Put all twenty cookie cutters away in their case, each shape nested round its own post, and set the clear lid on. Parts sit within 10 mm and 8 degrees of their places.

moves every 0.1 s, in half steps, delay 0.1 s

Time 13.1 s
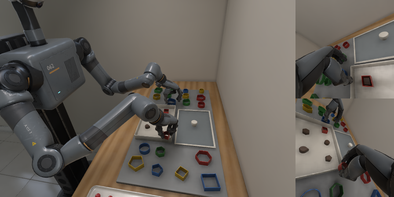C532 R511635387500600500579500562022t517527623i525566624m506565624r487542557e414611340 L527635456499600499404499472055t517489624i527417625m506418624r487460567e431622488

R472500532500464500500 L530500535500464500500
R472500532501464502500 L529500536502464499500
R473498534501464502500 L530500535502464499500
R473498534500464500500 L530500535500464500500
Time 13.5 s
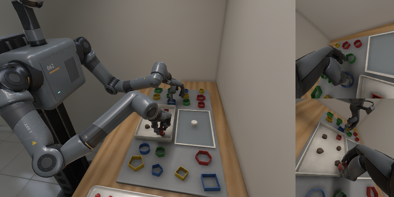C532 R505635395500600500558500581022t517527623i525566624m506565624r487542557e415609339 L534635464499600499416499446055t517489624i527417625m506418624r487460567e437620485

R472500532500464500500 L530498535500464500500
R472500532501464502500 L529498536502464499500
R473500534501464502500 L530500535502464499500
R473500534500464500500 L530500535500464500500
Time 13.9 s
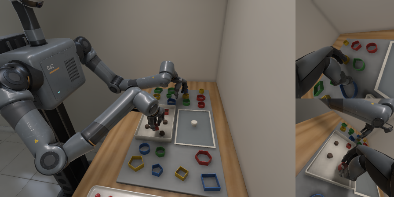C532 R499635402500600500533500594022t517527623i525566624m506565624r487542557e417608339 L541635471499600499434499425055t517489624i527417625m506418624r487460567e444616482

R472500532500464500500 L530498535500464500500
R472500532501464502500 L529500536502464499500
R475502530500466503500 L526502533502468499500
R478506527498472501500 L524504527500472500500
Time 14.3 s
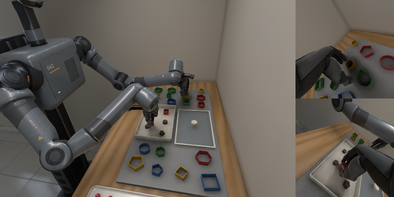C532 R493635410500600500506500600022t517527623i525566624m506565624r487542557e421606341 L547635479499600499458499409055t517489624i527417625m506418624r487460567e452609478

R483512521500478500500 L517506522500478500500
R488516514500484500500 L511508514500486500500
R494516505 L506510508
R498514501 L504510502500498497500
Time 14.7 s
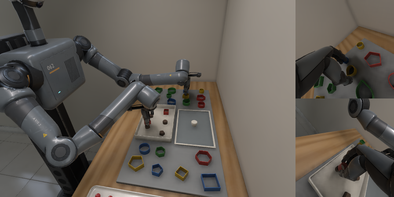C532 R489638415500600499488501599022t517527623i525566624m506565624r487542557e424606343 L551637484499600499474499404055t517489624i527417625m506418624r487460567e458604477

R498512501 L500508500
R498506501 L500504500500500500500
R500502500
hold
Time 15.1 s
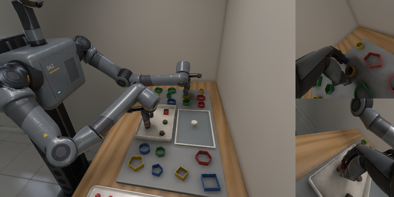C532 R489640415500600499488501599022t517527623i525566624m506565624r487542557e423606344 L552639484500600499475499403055t517489624i527417625m506418624r487460567e458604476

hold
R500500500502498499500 L497506500t500497500i500502499m500503500
R498502501500498497500 L496512501500498503500t500495500i500504499m500505500
R499508498 L498518501t500495500i500505500m500505500
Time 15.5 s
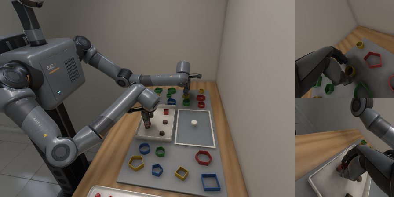C532 R489640415500600500487500599022t517527623i525566624m506565624r487542557e423606344 L552640484499600499475499403052t517488624i527419625m506419624r487460567e458604477

R500512500 L500522500500500500500t500496500i500505500m500505500
R500514500 L500524500t500496500i500505500m500505500
R500512500 L500520500t500496500i500505500m500505500
R500508500 L500514500t500496500i500504500m500505500
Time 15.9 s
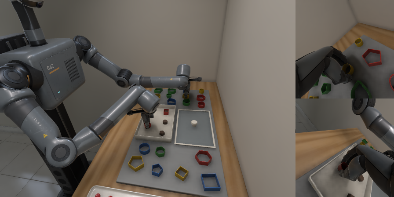C532 R489643415501600499487501599022t517527623i525566624m506565624r487542557e422607344 L552644485499600499475499403040t517482624i526425624m506426624r487460567e458604476

L500508500t500496500i500504500m500505500
Lt500496500i500504500m500505500
Lt500501500i500504500m500499500
Lt500498500i500501500m500501500
